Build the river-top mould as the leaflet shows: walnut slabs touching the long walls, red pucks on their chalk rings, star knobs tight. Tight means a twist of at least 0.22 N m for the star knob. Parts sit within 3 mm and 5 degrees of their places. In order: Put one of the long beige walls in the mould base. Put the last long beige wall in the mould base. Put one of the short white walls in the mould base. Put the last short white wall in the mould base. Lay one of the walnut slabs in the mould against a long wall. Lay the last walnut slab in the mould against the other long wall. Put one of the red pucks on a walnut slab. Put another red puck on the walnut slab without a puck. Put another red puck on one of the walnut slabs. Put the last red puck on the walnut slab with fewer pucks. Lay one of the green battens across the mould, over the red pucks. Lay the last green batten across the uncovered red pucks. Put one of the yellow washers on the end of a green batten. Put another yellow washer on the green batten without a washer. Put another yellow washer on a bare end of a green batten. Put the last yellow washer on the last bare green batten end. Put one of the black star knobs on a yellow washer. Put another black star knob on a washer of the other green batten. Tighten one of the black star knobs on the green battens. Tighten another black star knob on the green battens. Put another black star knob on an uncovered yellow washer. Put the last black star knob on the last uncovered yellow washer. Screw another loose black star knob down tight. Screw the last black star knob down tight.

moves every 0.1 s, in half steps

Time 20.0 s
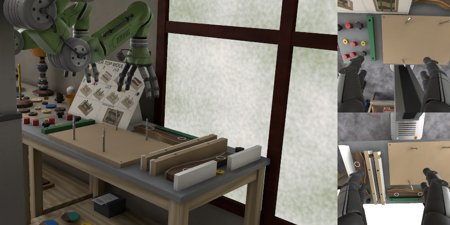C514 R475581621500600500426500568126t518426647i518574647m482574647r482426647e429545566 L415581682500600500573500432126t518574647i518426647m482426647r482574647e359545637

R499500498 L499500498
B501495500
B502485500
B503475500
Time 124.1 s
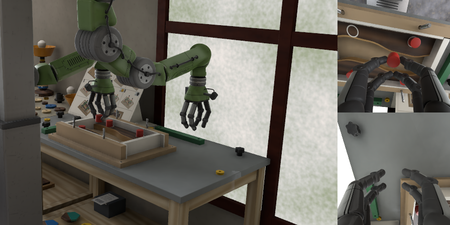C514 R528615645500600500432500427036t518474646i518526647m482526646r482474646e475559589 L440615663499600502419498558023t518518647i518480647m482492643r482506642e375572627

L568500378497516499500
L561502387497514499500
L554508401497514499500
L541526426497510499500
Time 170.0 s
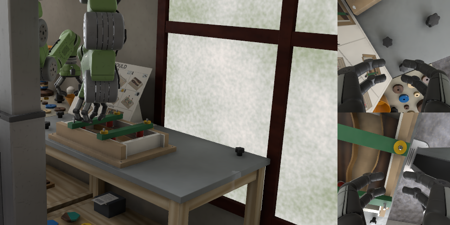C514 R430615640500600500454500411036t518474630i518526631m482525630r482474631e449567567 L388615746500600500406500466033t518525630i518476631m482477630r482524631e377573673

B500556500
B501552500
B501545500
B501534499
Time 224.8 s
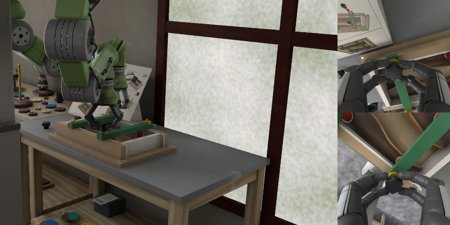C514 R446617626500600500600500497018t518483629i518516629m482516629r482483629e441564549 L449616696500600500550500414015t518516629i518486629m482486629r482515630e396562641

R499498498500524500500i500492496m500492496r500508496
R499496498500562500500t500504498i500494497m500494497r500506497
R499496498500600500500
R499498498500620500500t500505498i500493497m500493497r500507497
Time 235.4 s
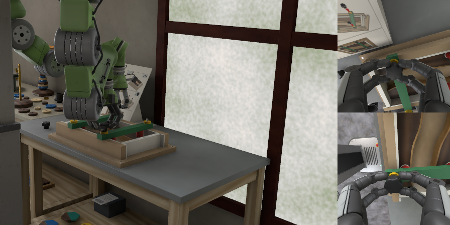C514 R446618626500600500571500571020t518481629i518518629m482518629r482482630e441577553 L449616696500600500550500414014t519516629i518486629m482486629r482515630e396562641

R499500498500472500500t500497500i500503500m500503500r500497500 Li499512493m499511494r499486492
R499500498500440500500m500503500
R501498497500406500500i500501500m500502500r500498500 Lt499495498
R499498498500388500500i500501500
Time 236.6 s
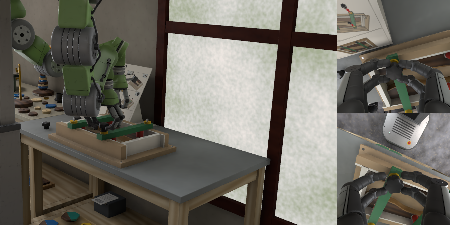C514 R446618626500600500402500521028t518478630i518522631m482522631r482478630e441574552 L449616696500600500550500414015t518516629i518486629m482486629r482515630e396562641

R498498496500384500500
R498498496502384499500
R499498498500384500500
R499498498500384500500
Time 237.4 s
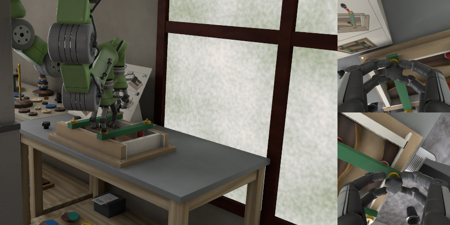C514 R446618626500600500486500401028t518478630i518522631m482522631r482478630e441570550 L449616696500600500550500414015t518516629i518486629m482486629r482515630e396562641

R500500496500384500500
R499498498500384500500
R499498498500384500500
R499498498500382500500
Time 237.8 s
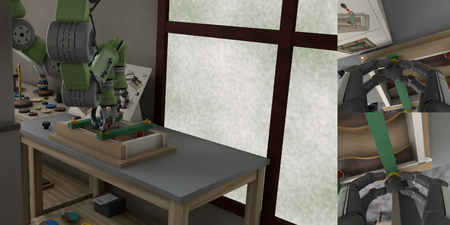C514 R446618626500600500564500423028t518478630i518522631m482522631r482478630e441567550 L449616696500600500550500414015t518516629i518486629m482486629r482515630e396562641

R498500496502382499500
R498500496502384499500
R499498498500390500500
R499498498500416500500
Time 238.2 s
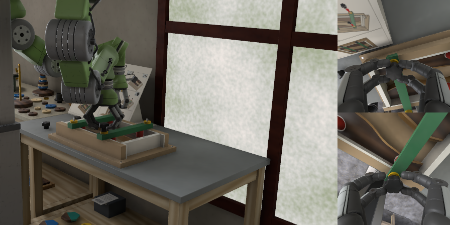C514 R446617626500600500600500491028t518478630i518522631m482522631r482478630e441565550 L449616696500600500550500414015t518516629i518486629m482486629r482515630e396562641

R499498498500450500500t500503500i500497500m500497500r500503500
Rt500509500i500492500m500492500r500508500e500490500 Le501500502
R499500498500498500500t500501500i500499500m500499500r500501500
R499500498500506500500t500503498i500494497m500495497r500505497
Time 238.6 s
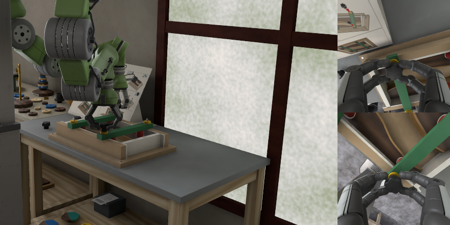C514 R446618626500600500600500504021t518481631i518519631m482518631r482482631e441563550 L449616696500600500550500414015t518516629i518486629m482486629r482515630e396562641

R501500497500508500500t500506496i500490494m500490494r500510494
R499498498500514500500t500506497r500509495
R499498498502524499500i500492496m500493497r500507497 Lt501495497i499511494m499511494r499486492
R499498498502560499500
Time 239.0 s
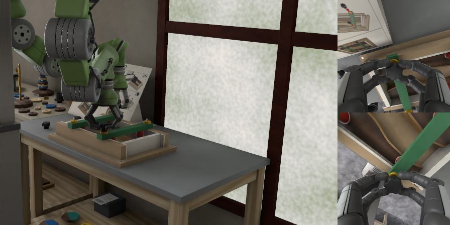C514 R446618626500600500600500490017t518483629i518516629m482515629r482484629e441563550 L449616696500600500550500414015t519516629i518486629m482486629r482515630e396562641

R499498498500600500500
R499498498500622500500r500508496
R499498498500624500500t500506497i500491495m500492496r500509496 Li499512494m499511494r499486492
R499498498502626499500t500507496i500489494m500490495r500510495 Li499512494m499511494r499486492
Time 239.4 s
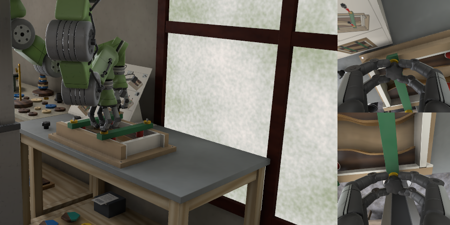C514 R446618626500600500560500420017t518483629i518516629m482515629r482484629e441566550 L449616696500600500550500414014t519516629i518486629m482486629r482515630e396562641

R499498498500626500500i500488494r500511495 Lt499495498i499512494m499511494r499486492
R501498497500626500500 Li499512494m499511494r499486492
R501498497500626500500 Li499512494m499511494r499486492
R499498498500626500500i500489494 Lt500495497i499512493r499486492
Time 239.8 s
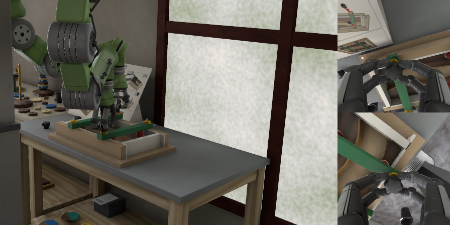C514 R446618626500600500475500403016t518484629i518516629m482515629r482485629e441569550 L449616696500600500550500414015t518516629i518486630m482486629r482515630e396562641

R499498498500626500500 Li499512494m499511494r499486492
R501498497500626500500 Li499512494m499511494r499486492
R501498497500626500500
R501498497500626500500
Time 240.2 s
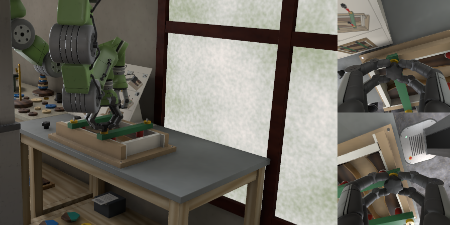C514 R446618626500600500409500458016t518484629i518516629m482515629r482485629e441571551 L449616696500600500550500414015t519516629i518486630m482486629r482515630e396562641

R501498497500626500500
R501498497500624500500
R499498498500624500500
R499498498500626500500
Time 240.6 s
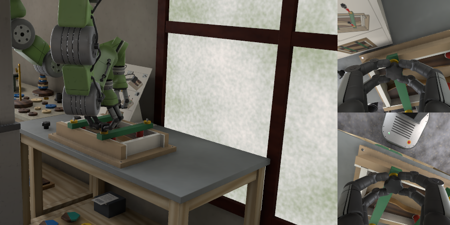C514 R446618626500600500410500544016t518484629i518516629m482515629r482485629e441574551 L449616696500600500550500414015t519516629i518486630m482486629r482515630e396562641

R499498498500626500500
R501498497500626500500t500505497i500491496m500493497r500508496
R500498496500626500500t500504498i500494497m500495498r500506497
R498498496502626499500t500505497i500492496m500493497r500507496
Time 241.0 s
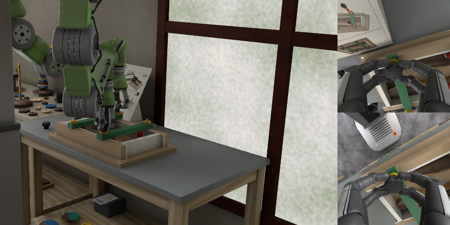C514 R446618626500600499477501597016t518484629i518516629m482516629r482485629e441575552 L449616696500600500550500414015t519516629i518486630m482486629r482515630e396562641

R499498498502622499500t500506497i500491495m500491496r500508496
R499498498500596500500t500507496i500490494m500489495r500509495
R499498498500490500500 L499498498
hold
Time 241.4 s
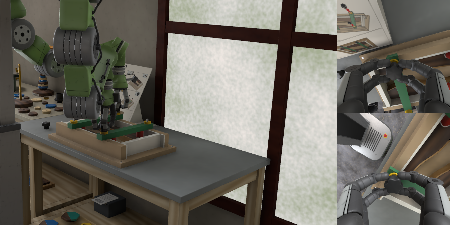C514 R446618626501600500506500600015t518485628i518516629m482514629r482485629e441576552 L449616696500600500550500414014t519516629i518486630m482486629r482515630e396562641

Rr500510495
Ri500489494m500492496r500511494
hold
R499498498500500500500 Lt500496498i499510495m499510495r499488494
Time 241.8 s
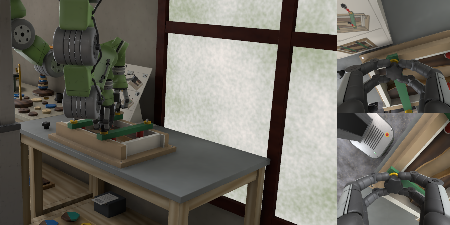C514 R446618626501600500505500600015t518485628i518516629m482514629r482485629e441576552 L449616696500600500550500414014t519516629i518486630m482486629r482515630e396562641

R499498498500508500500 L499498498500498500500t500498499i500504498m500504498r500495498
R499498498500520500500 L499498498500494500500t500501500i500500501m500500501r500499500
R499498498500526500500 L499498498500492500500t500501500i500499500m500499500r500501500
R499498498500530500500t500505497i500490495m500492496r500509495 L499498498500492500500t500502500i500499500m500499500r500501500
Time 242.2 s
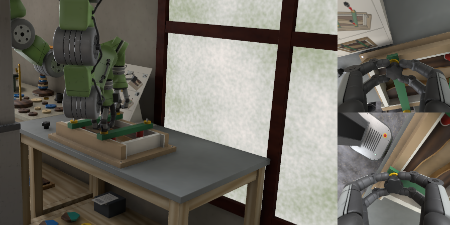C514 R446618626501600499519501598015t518484628i518515629m482515629r482486629e441576552 L449616696500600500554500416018t519518629i518484630m482484630r482517630e396562641

R499498498500530500500m500491496 L498500496500484500500t500502499i500498499m500498499r500502499
R499498498500528500500t500507497i500490495m500490495r500509495 L499500498500472500500t500504500i500495500m500495500r500505500
R499498498500520500500i500491495 L499498498500440500500t500505501i500494500m500494500r500505500
L499498498500404500500t500503502i500494501r500505501
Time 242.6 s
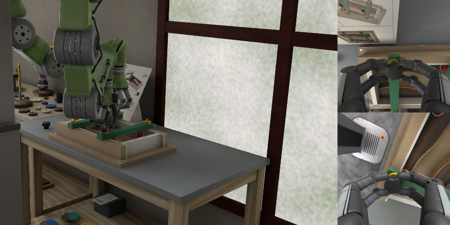C514 R446618626500600499533501594015t518484629i518514628m482515629r482486628e441576553 L449616696500600500577500436028t519522630i518479630m482479630r482521630e396563641

L498498496500392500500t500500501i500497500m500498501r500502500
L498498496500400500500i500500501
L499498498500424500500i500501500
L499498498500452500500t500497500m500501500r500499500
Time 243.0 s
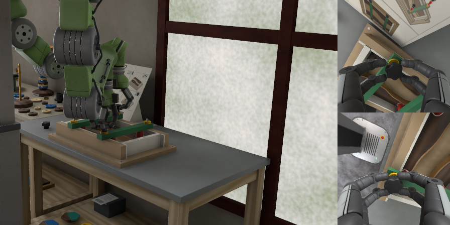C514 R446618626500600499533501594015t518484629i518514628m482515629r482486628e441576553 L449616696500600500600500494028t519522630i518478631m482478631r482522630e396564641

L499498498500476500500t500492500i500506500m500507500r500493500
Lt500489500i500512500m500511500r500488500
L499498498500500500500t500500499i500503499m500502499r500498499
L499500498501504502500t500499497i500505496m500505496r500496496
